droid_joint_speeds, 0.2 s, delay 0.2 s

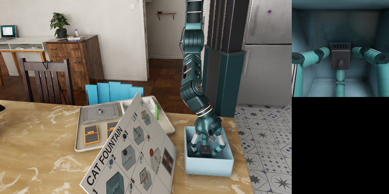R joints -62 35 33 44 -57 95, 251 462 40, 0 1 -100, 59 -81 -1, 49, tips 0 -33 152, 29 16 152, -28 16 152. Torso joints 784. Base. Camera 614 988 592, -22 -86 -46, -96 28 -6

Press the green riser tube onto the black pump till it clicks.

[0.00, -0.11, 0.36, -0.11, -0.18, 0.20, 0.65, 0.000, 0.000, 0.000, 0.000, 0.000, 0.000, -0.001, -0.002, 0.005, 0.000, 0.000, 0.000, 0.00]
